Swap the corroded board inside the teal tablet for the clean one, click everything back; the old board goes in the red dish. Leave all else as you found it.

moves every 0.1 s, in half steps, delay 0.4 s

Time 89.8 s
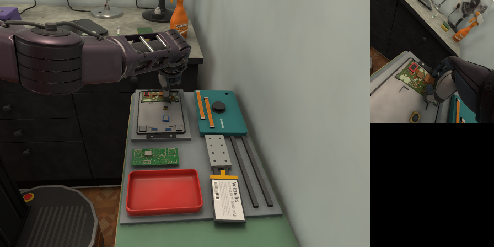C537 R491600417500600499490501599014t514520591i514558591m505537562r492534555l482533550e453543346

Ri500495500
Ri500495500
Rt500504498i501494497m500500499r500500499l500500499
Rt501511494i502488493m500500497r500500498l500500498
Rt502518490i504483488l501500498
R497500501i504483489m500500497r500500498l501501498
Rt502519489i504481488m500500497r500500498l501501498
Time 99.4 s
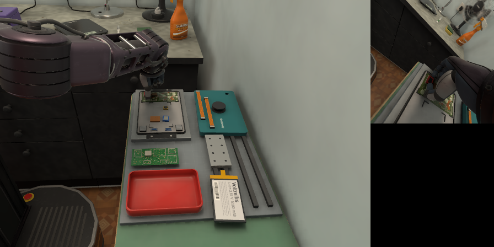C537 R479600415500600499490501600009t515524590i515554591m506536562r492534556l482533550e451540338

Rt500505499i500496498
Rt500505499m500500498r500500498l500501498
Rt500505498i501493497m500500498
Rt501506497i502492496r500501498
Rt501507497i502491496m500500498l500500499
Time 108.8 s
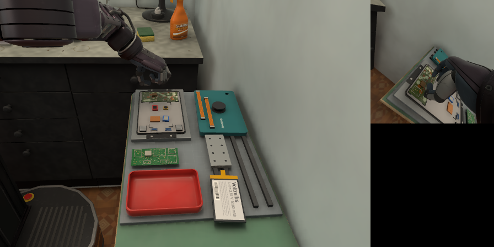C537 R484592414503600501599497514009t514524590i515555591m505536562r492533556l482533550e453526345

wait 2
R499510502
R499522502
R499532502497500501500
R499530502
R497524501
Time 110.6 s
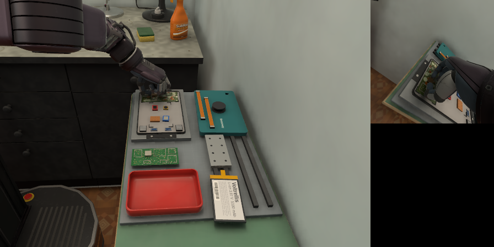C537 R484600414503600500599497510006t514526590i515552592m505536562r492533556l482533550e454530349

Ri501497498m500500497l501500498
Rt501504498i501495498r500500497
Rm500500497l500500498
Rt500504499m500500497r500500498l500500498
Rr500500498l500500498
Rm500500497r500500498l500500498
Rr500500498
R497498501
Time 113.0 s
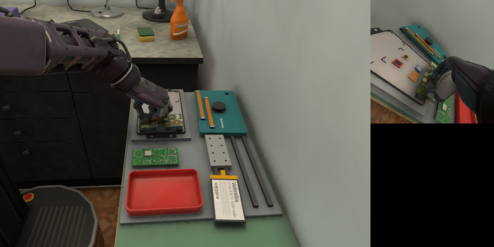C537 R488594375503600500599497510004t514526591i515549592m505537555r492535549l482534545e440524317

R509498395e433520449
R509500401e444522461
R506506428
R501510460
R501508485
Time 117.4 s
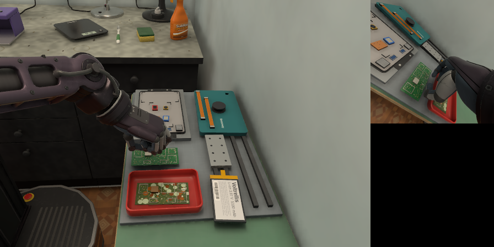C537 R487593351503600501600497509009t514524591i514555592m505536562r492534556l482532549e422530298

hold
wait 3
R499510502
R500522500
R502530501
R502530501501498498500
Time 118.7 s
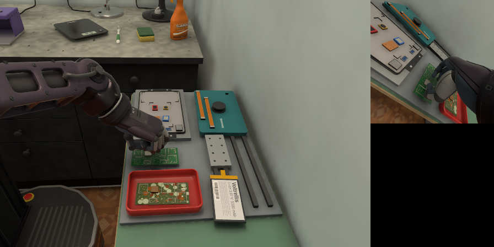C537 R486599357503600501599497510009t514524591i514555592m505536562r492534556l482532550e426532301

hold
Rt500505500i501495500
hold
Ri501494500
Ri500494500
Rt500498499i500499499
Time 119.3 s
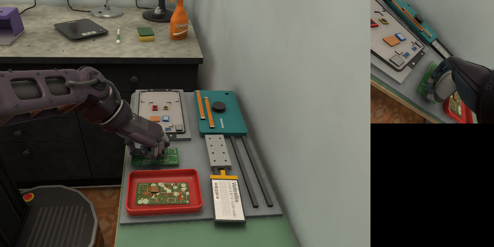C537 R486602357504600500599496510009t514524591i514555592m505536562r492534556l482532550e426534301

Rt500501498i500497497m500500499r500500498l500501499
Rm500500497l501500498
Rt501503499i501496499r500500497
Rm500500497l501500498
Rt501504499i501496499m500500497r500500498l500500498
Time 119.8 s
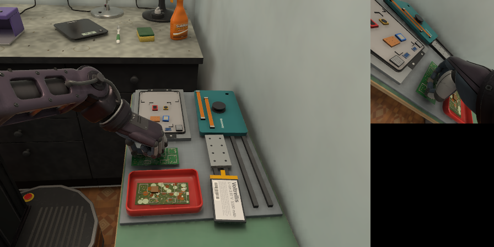C537 R486602357504600500599496510004t514526591i515549592m505536562r492534556l482532550e426534301

Ri500496498r500500498l500500498
Rt500505498m500500498r500500498
hold
R499498502
R499496502m500501499r499501499l500501499
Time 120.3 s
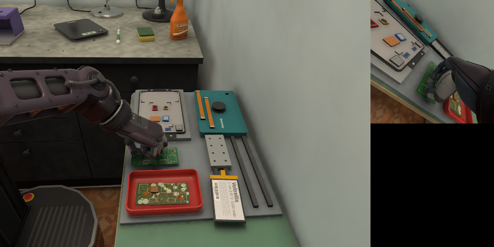C537 R486602357504600500599496510004t515526590i516548592m506537557r492534552l482533547e426534301

R499490502
R497474503
R498460512
R497462544r500501499l500501499e519478517
R496474577e545480541
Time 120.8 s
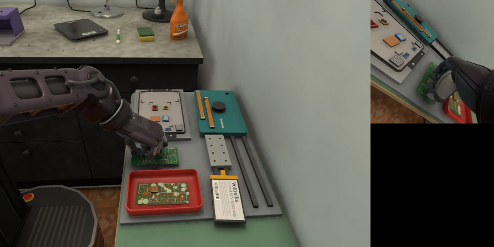C537 R486601357504600500599496510004t515526590i515548592m506537556r492534551l482533546e426534301

R495488604e563486562
R496494613e569492575
R496500615e568498585
R494500614e562502589
R493502616e557504598
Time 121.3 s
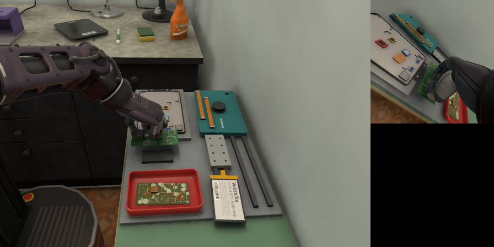C537 R486594367504600500599496510004t515526590i515548592m506537555r491535549l482535544e430530305

R494498614e548498599
R495498613e540480609
R495500604e531480606
R496508573e519496574
R497518539e510518537
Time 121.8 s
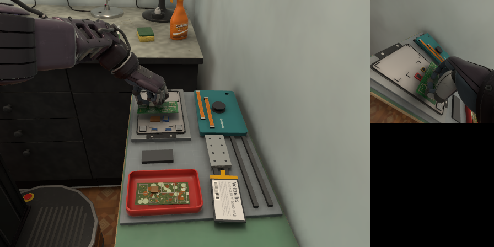C537 R485594395504600500599496510004t515526590i515548592m506537555r491535549l482535544e447529327

R497516514501500498500e505516517
R499510504
hold
hold
hold
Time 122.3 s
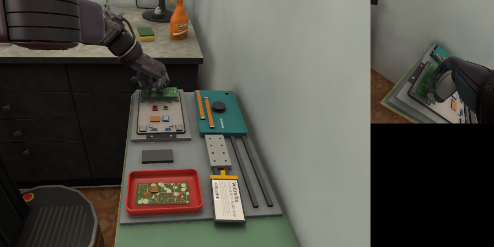C537 R484597414504600500599496510004t515526590i515548592m506537555r491535549l482535544e453528348

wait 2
R497504503
R499510504499500502500
R499514504
R499512504
hold
R497502501
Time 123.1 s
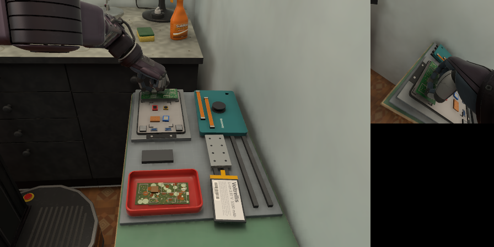C537 R484598414504600500599496510004t515526590i515548592m506537555r491535549l482535544e454529348

hold
hold
hold
hold
hold
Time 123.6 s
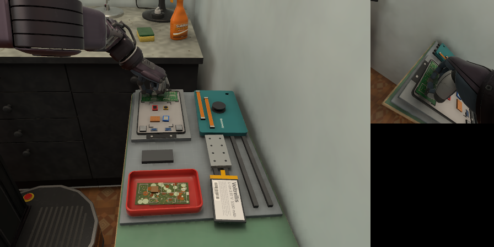C537 R484600414503600500599497510004t515526590i515548592m506537555r491535549l482535544e454531349

R499502502
hold
hold
R499500502
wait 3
Rt500502499i500498499
Rt500501500i500499500
Rt500498500i500502500
Rt500495500i500505500
hold
Rt500499500i499505500m500499503r500499502l500500501
Rm500499504r500499504
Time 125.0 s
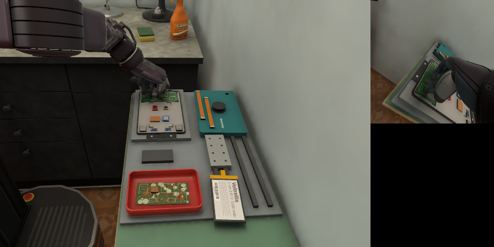C537 R484600414503600500599497510004t514526590i515548592m506537555r491535549l482535544e454531349

Rt500502500m500500505l501498503
Rm500500504r500500504l500499503
Rr500500502
Rr500500502l500500501
Rm500500501l500500501
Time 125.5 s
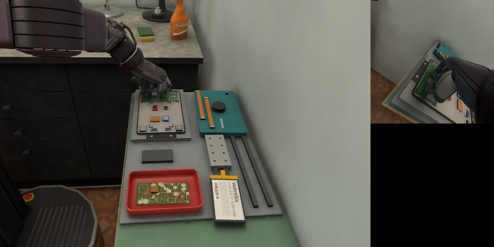C537 R484600414503600500599497510010t514523590i514555592m506536558r492534552l482535545e454531349

Rl500500501
R497496501l500500501
R497480501498498499500
R498464499498494499500t500496500i500503500l501500501
R499460496500480500500
R500470489499462502500
R502482482499448502500e483476445
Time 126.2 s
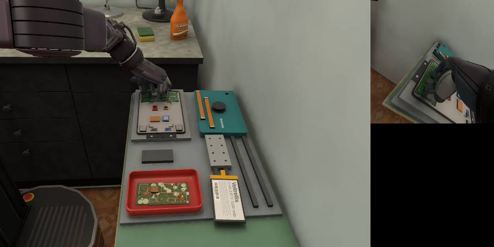C537 R484600414503600500599497510009t514524590i514555592m506536562r492534555l481533549e454531349

R501494479497440501500l500499501
R500498481497436501500
R500498481499436502500
R500500481499436502500
R501500479499436502500
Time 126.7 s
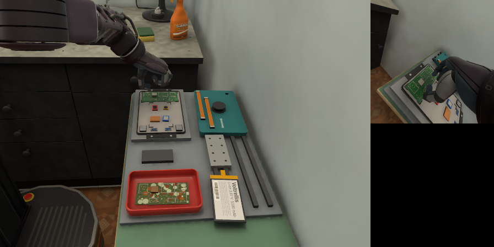C537 R485593411503600500593498537015t514520590i514558592m506537562r492534555l482533550e452525341

R501498479497436501500e490494480
R502498482498438499500e493520476
R500500481497436501500
R500500481499436502500
R500500483499438502500
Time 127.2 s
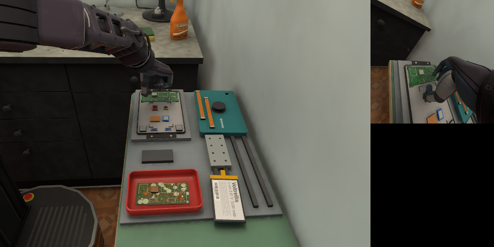C537 R485593407501600500563500577015t514520590i514558592m506537562r492534555l482532550e448522332

R499500485499442502500
R498498489500454500500
R498498493500468500500
R497498497498482499500
hold
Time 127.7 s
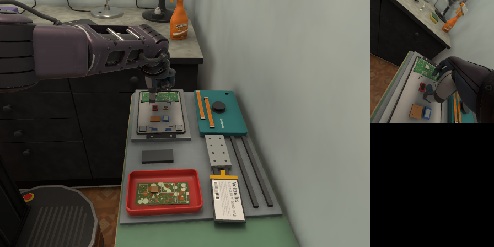C537 R486593401500600499510501599015t514520590i514558592m506537562r492534555l482532550e447531327

R497500501
hold
hold
R497510501
R497522501500498500500
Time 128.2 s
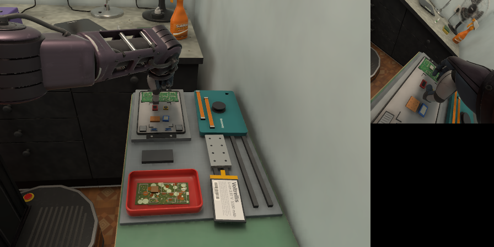C537 R486593399500600499490501599015t514520590i514558592m506537562r492534555l482532550e448536329

R497532501
R497532503500498500500e504514508
R497526503e502510505
R497516501e501506503
R497510501
hold
R497502501
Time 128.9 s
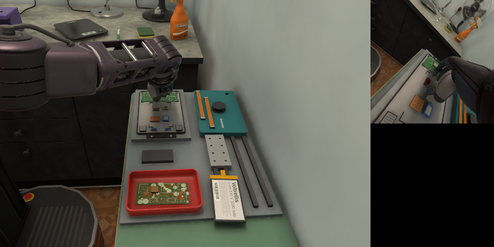C537 R486598399500600499489501599015t514520590i514558592m506537562r492534555l482532550e448539329

hold
Rt500505500i500495500
hold
Ri500495500
Rt500502500i501495500
Rt500497500i500499500
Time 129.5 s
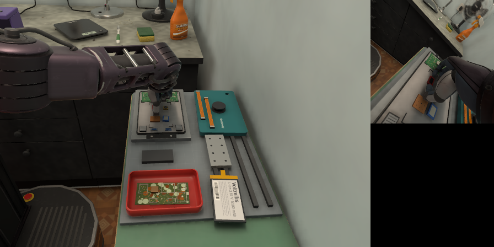C537 R486601399500600499489501599015t514520590i514558592m506537562r492534555l482532550e448540330

Rt500500499i501497498m500500499r500500499l500501499
Rt500502499m500500497r500500497l501500498
Ri500496498
Rt500503499m500500497l501500498
Rm500500497r500500498l500500498
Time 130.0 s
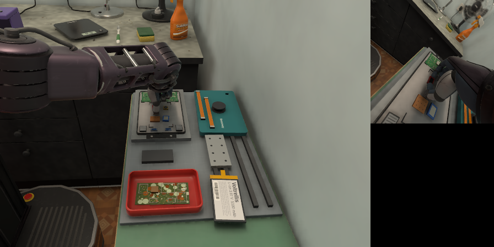C537 R486601399500600499489501599009t514523591i515553592m506537562r492534555l482532550e448540330

Rr500500498l500500498
Rm500500498r500500498
hold
R499498504i501496499r500501499l500501499
R499496504
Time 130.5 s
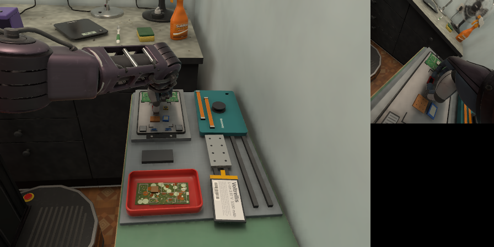C537 R486601399500600499489501599008t514524590i515552591m506537559r492534553l483533548e448540330

R497492503
R492484512
R487478525
R475484553
R466492573e515484535
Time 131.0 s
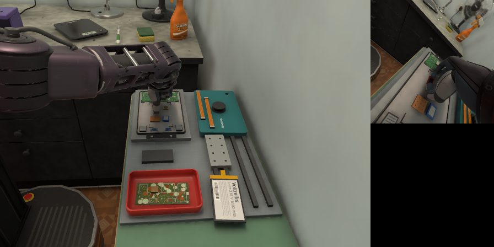C537 R486601399500600499489501599008t514524590i515552592m506537556r492535550l482534546e448540330

R467498569500502500500
R476500551
R484500528
R491500514
hold
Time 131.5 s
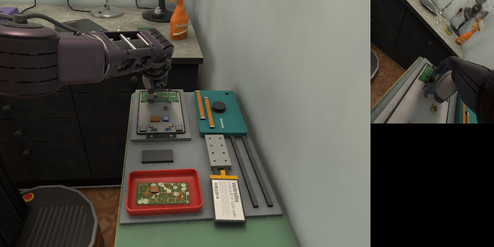C537 R481598410500600499489501599008t514524590i515552592m506537556r492535550l482534546e450537334

hold
hold
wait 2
R497500501503500503500
R499502502504502506500
R499504502506502508500
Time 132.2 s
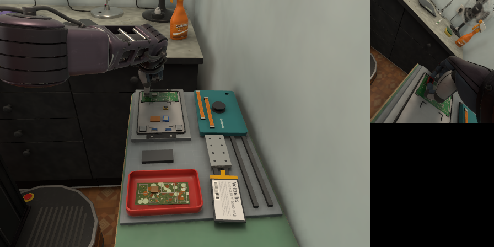C537 R478598415500600499489501599008t514524590i515552592m506537556r492535550l482534546e451536338

R499504502506502508500
R497508501
R497508501
R499506504
hold
R497502501
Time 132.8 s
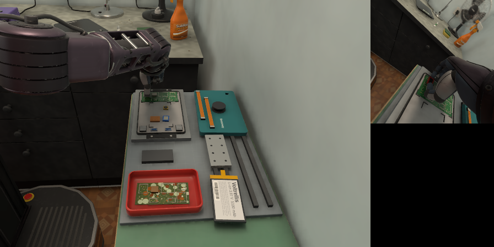C537 R478598415495600503491497600008t514524590i515552592m506537556r492535550l482534546e451539337

R497500501
hold
hold
Rt500501500i500498499
R497498501t499500500i500499500
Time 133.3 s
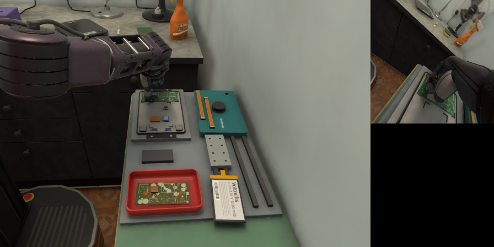C537 R478600415494600503491496600008t514524590i515552592m506537556r492535550l482534546e451540337

Rt500498500i500502500
Rt500495501i500505500
Rt500495500i499507500m500500501r500500501
Rt500498500m500500503r500500502l500500501
Rm500500504r500500503
R499490502m500500504l500500501
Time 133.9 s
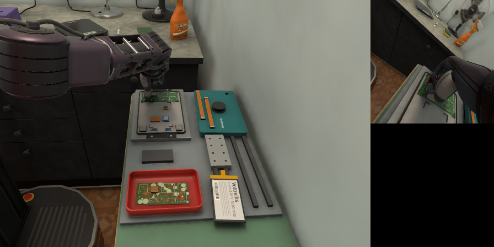C537 R478600415494600503491497600008t514524591i515552592m506537556r492535550l482534546e451540337

R499474502m500500503l500500501
R503464486r500500502l500500501
R509466463499500497500l500500501e491476471
R516478436497500497500l500500501
R524490419496500494500l500500501
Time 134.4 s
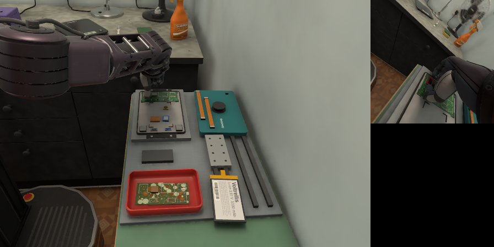C537 R478599415494600503491497600015t514520591i514559592m506536560r492535553l482534546e451540337

R527496412496500494500r500499501l500500501
R523500415496500494500l501499502
R517500432e484498467
R513500451497500497500
R507498473
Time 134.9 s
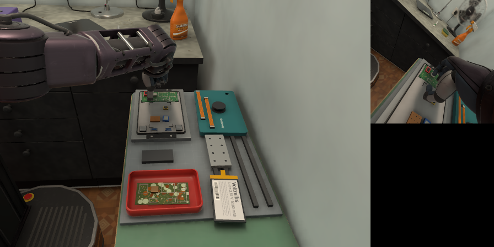C537 R482593404497600502491498600015t514520591i514559592m506536562r492535555l482534548e448536330

R505498487
hold
hold
hold
hold
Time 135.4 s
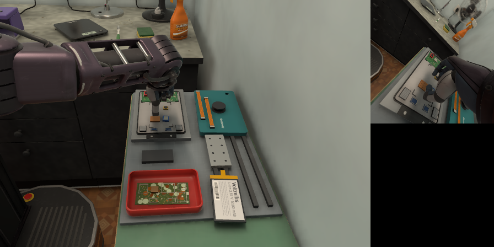C537 R487593388500600499491501600015t514520591i514559592m506536562r492534556l482533550e444536322

R497498501
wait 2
R497510501
R497522501500502500500
R497532501
R497532501500502500500
R497524501498502499500
R497516501
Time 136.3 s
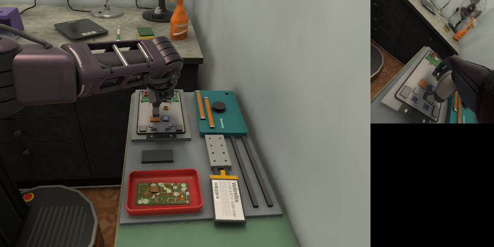C537 R487593387500600499491501600015t514520591i514559592m506536562r492534556l482533550e444537321

R497508501
R497504501
hold
Rt500505500i500494500
hold
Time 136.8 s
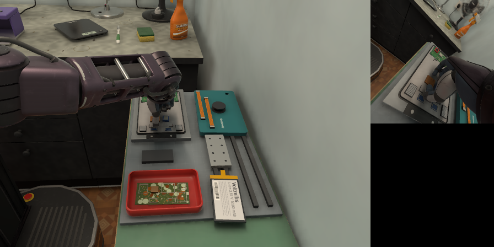C537 R487601387500600499493501600015t514520591i514559592m506536562r492534556l482533550e444540322

Ri501494500
Ri501494500
Rt500498499i500498499
Rt500499499i500497498r500500499l500500499
Rt500501499m500500498r500500497l500500498
Rt501503499i501496498m500500497
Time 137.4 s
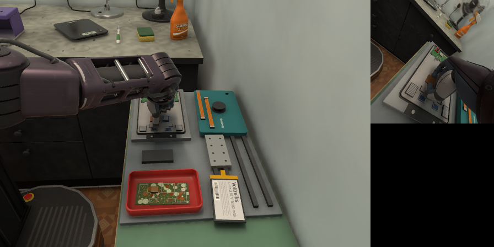C537 R487601387500600499493501600009t514524591i514554592m506536562r492534556l482533550e444540322

Rl500500498
Rm500500497r500500498l500500498
Rr500500498
Rt500502499i500496499m500500498l500501498
hold
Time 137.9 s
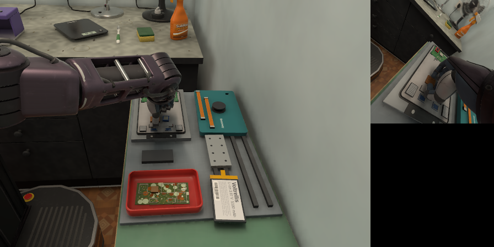C537 R487601387500600499493501600008t514523590i515552591m506537560r492534553l482533548e444540322

Rm500501498r500501499
R499498502
R499496502
R498488506
R498480512
R502480530
R504488556e521492537
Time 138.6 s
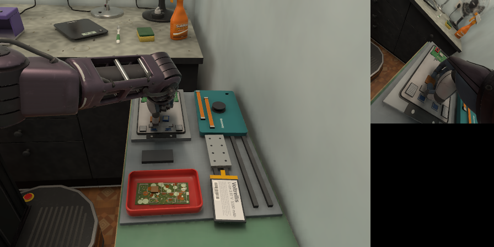C537 R487601387500600499493501600008t514524591i515552592m506537556r492534550l482534545e444540322

R507496577500498500500e528496554
R506498585e529496563
R507498583501498498500e525500562
R506498580501498498500e524500565
R506500568
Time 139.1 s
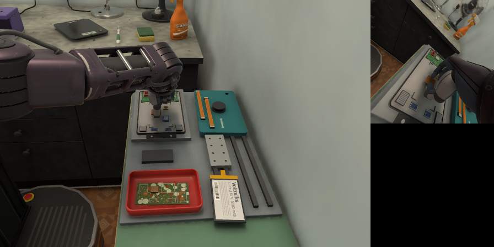C537 R487598393500600499493501600008t514524591i515552592m506538555r492534550l482534545e446539325

R503498552
R500500532
R498500516
hold
hold
